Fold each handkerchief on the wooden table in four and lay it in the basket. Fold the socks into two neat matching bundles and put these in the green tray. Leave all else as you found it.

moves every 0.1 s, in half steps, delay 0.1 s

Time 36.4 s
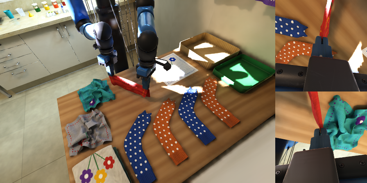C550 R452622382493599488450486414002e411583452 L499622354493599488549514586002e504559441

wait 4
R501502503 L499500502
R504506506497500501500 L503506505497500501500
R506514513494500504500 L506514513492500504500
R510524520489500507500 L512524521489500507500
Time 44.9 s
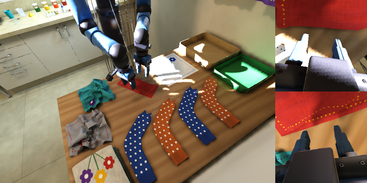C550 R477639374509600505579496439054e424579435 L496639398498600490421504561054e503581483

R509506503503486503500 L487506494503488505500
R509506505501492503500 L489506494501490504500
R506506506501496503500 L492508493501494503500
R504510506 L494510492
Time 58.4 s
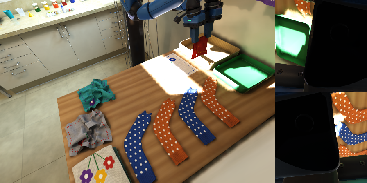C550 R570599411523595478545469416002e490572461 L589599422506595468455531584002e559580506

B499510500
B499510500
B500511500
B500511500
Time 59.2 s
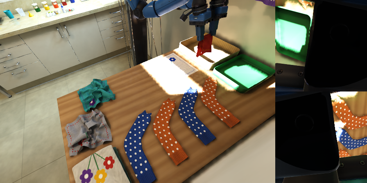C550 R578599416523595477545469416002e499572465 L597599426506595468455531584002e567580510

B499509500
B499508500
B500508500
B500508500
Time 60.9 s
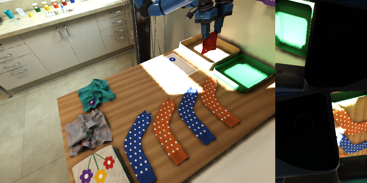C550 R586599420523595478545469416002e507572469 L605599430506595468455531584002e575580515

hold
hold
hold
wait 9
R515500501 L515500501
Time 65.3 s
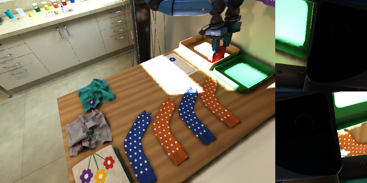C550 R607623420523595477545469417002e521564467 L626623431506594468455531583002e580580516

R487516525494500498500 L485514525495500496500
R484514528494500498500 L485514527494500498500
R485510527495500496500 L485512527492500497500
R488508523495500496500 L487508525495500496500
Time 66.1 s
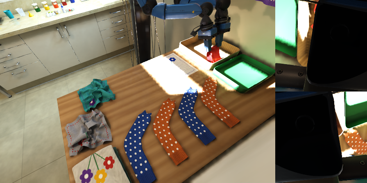C550 R602628430527592470544461419002e511571475 L621628440510592462456539581002e572583529

hold
hold
hold
hold
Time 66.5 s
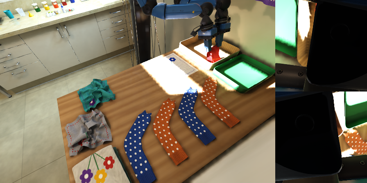C550 R602628429527592470544461419002e511571475 L621628440510592462456539581002e572583529

R495490509 L495490509498500499500
R490482518499500497500 L490482518496500499500
R487486527497500497500 L485486525496500499500
R483494530494500498500 L483494530497502497500
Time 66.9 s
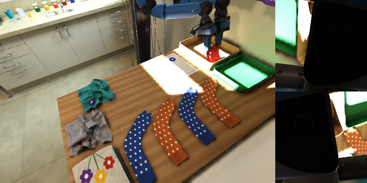C550 R601626431528591470544460419002e510573476 L620626442511591460456540580002e570583531

R484504528494500498500 L485504531495502496500
R488512523495502496500 L487512525494500498500
R494508513 L494510513
hold
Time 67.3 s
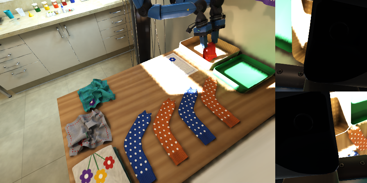C550 R598626437529590466543456421002e504576480 L617626448512590457457544579002e565583538

hold
L500500500
R500500500
hold
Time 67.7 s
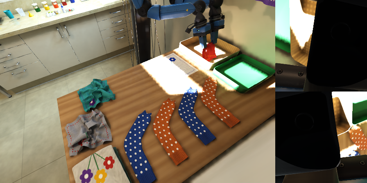C550 R598627438529589466542456421002e504576480 L617627448512590457457544579002e565583539

hold
hold
hold
hold
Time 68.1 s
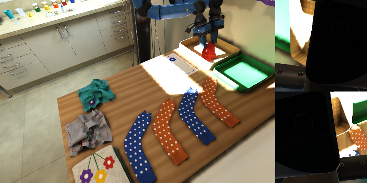C550 R598627438530589466542456421002e504576480 L617627448512590457457544579002e565583539

hold
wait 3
R496500507 L496500507499500497500
R493502515498500499500 L493502515
R489506521 L489506521498500499500
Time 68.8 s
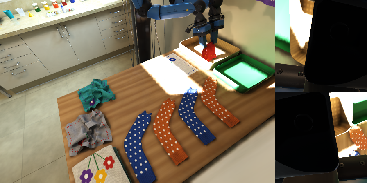C550 R598627439529589466542456421002e503576481 L617627449513589457457544579002e564583540

R484508528498500499500 L485508527498500499500
R482512530 L483512530498500499500
R483516530 L483514530
R484522528 L484520528
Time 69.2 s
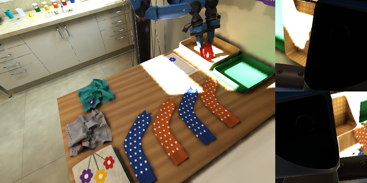C550 R594629444530589465542455421002e499578483 L614629454513589456457545578002e560582546

R485524527 L484526528502500501500
R485528525502500501500 L487528527504500501500
R487530525504500501500 L488530523
R488532523504500501500 L489532521504500501500
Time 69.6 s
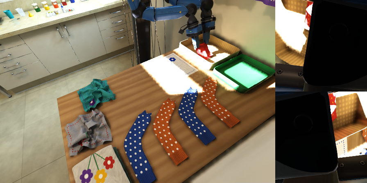C550 R591634450530589466542455421002e495579485 L610634461513589457457544579002e556581551

R489532520505500504500 L489532520503500503500
R492532516 L490532518503500503500
R493530515504500501500 L492532516506500502500
R494526513504500501500 L494526513
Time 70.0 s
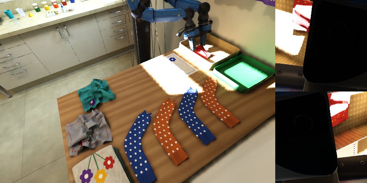C550 R589642455528591468543459420002e494580486 L608642465511590459456542580002e554580553

R497518509504500501500 L496516507502500501500
R499508504 L499508504
hold
hold
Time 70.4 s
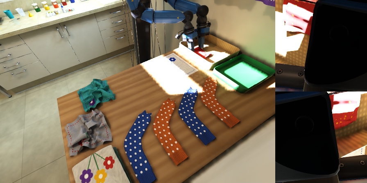C550 R588646457527592470544461419002e494580486 L607646467510591461456539581002e554580554

hold
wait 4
R500500500500500500520 L500500500500500500520
R500498500
L497498501
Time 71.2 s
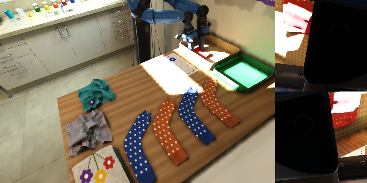C550 R588646457527592471544461419002e494580486 L607646467510591461456539581002e554580554

R499498502
hold
hold
hold
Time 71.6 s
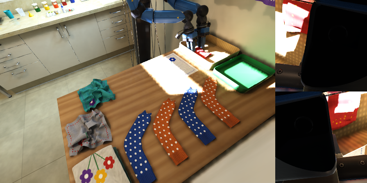C550 R588645457527592471544461419022e494580486 L607646467510591461456539581022e554580554

hold
L500498500
R499498502
L499498502
R497498501 L499498502
L499498502
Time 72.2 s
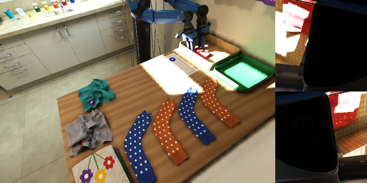C550 R588645457527592471544461419022e494580486 L607645467510591461456539581022e554580554

R500498500
L500498500
hold
hold
R495488509502500501500 L495488509502500501500
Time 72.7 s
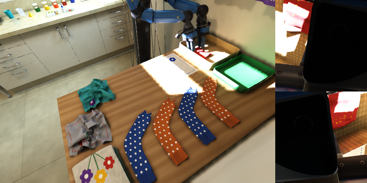C550 R588645457527592471544461419022e494580486 L607645467510591461456539581022e554580554

R490472518505500504500 L490474518505500504500
R489456520509500505500 L489456520509500505500
R490446516511500506532 L490444516513500506532
R492442504512500508500 L496442507513500506500
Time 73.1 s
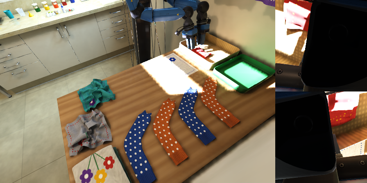C550 R586639460525593474544465418022e492580487 L605639470508593464455536582022e553580555

R494442494512500508500 L499442497513500506500
R489444482510500508500 L500444487513500504500
R486446474508500507500 L502448482511500504500
R484456471506500506500 L503456480510500501500
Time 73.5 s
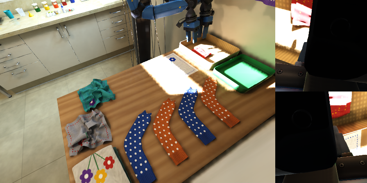C550 R584626459520596482546474415052e494580485 L604626470505596473454526585039e557581551

R487468475504502506500 L502466482508500501500
R493482483 L499482489
L501494496
hold
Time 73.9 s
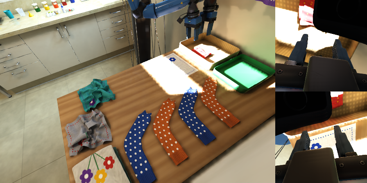C550 R581619454517598485546479414054e496579483 L605619466504598479454521586054e562583545

hold
R487500494 L491500495
R473500485501500503500 L482500490
R460500474 L474500483503498499500
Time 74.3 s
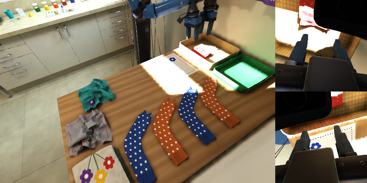C550 R580619453516598485546479414054e496579483 L604619466504598479454521586054e562583544

R448502466501498503500 L468502477504498499500
R436502457503498505500 L461502472504498501500
R429502453503500505500 L456502468506498502500
R430504451503500505500 L456502466506500500500
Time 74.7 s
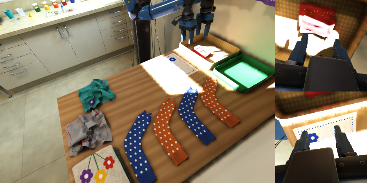C550 R569619446514598487548482414054e489581482 L597620461504598481452519586054e564583543

R430506451504500506500 L456504466506500500500
R432506452504500506500 L458504469506498502500
R432506452504500506500 L458506467506498502500
R434508450504500506500 L460506468506498502500
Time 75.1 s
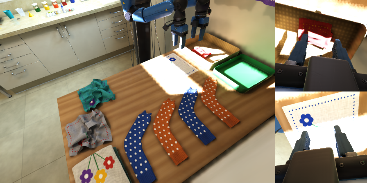C550 R554620435511599490548486414054e482582482 L588620454504599486451514586054e567583537

R434508450503498505500 L460506468506500502500
R434510450504498508500 L461510466508500503500
R435514449504500508500 L461514466508498503500
R434522444506500506500 L462520464508498503500
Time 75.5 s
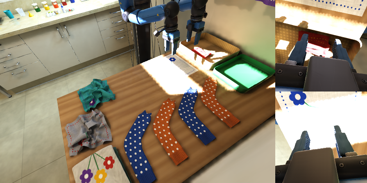C550 R539622424506600494550491414054e479582481 L579622446503600491451509586054e568583528

R433530442506500506500 L460528461509500505500
R438538445506498506500 L464538463509500505500
R450544456504498506500 L470546469508498503500
R467548472503500505500 L479548480
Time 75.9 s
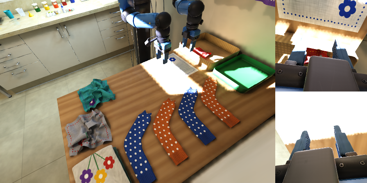C550 R525629411502600499551498414054e479582477 L571629438501600498450502586054e568581518

R484548486 L489546490
R495542496 L495540496
R498532499 L498532499
R499518502 L500518500
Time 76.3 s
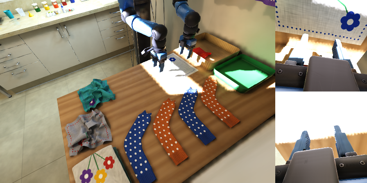C550 R520640407500600501551500414054e479581475 L567639435501600500449500586054e567581515

L500506500
hold
hold
R502516501 L502516501
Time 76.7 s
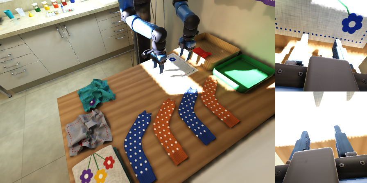C550 R520642407500600500551500414054e478581476 L567642435500600500449500586054e567581515

R502532501 L506534502
R504538501 L506538502
R504536501 L504534501
R502522501 L502522501
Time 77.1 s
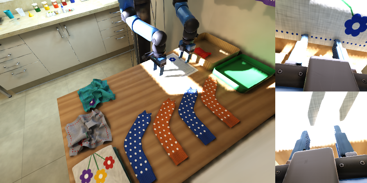C550 R521648407500600500551500414054e479581475 L568648435500600500449500586054e567581515

R500506500
hold
R499504502500500500495 L500502500500502500494
hold
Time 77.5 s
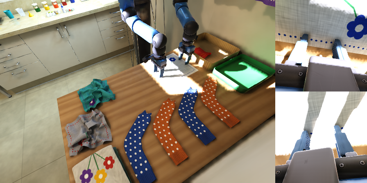C550 R521650407500600500551500414054e479581475 L568650435500600500449500586054e568581514

R499504502500500500495 L501502503500500500500
hold
hold
L500502500
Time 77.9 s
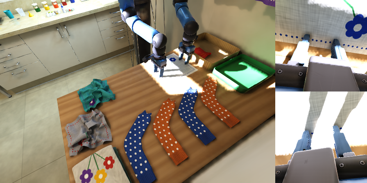C550 R521650407500600500551500414049e479581475 L568650435500600500450500586048e568581514

R500504500500500500495 L500502500500500500495
hold
R500504500500500500494
hold
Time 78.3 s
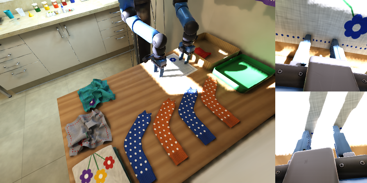C550 R521650407500600500551500414049e479581475 L568650435500600500450500586043e568581514

hold
hold
R500504500500500500495 L500502500500500500495
hold
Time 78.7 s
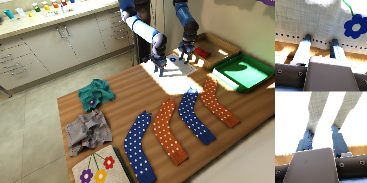C550 R521650407500600500551500414043e479581475 L568650435500600500450500586043e568581514

hold
hold
hold
hold
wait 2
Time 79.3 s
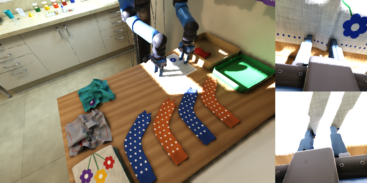C550 R521650407500600500551500414038e479581475 L568650435500600500450500586038e568581514

R500504500500500500495 L501502498500500500495
hold
hold
hold
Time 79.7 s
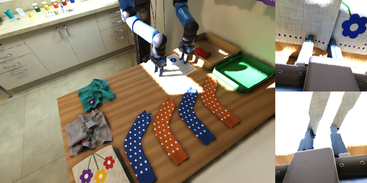C550 R521650407500600500551500414038e479581475 L568650435500600500449500586033e568581514

hold
hold
R500504500500500500495 L500502500500500500495
hold
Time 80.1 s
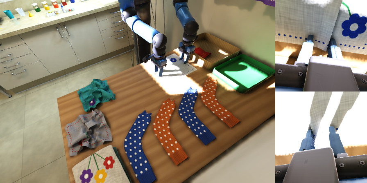C550 R521650407500600500551500414033e479581475 L568650435500600500449500586033e568581514

hold
hold
hold
hold
R497504501500500500495 L500502500500500500495
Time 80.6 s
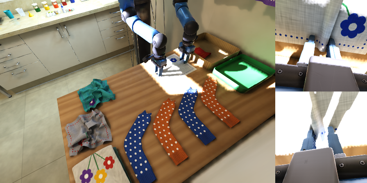C550 R521650407500600500551500414029e479581475 L568650435500600500449500586029e568581514

hold
R500504500
hold
hold
hold
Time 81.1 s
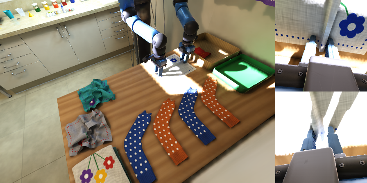C550 R521650407500600500551500414028e479581475 L568650435500600500449500586024e568581514

hold
hold
R500504500500500500495 L500502500500500500495
hold
hold
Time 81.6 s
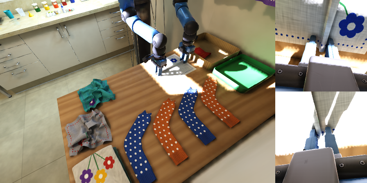C550 R521650407500600500551500414019e479581475 L568650435500600500449500586024e568581514

hold
hold
hold
R498504499500500500496 L500502500500500500496
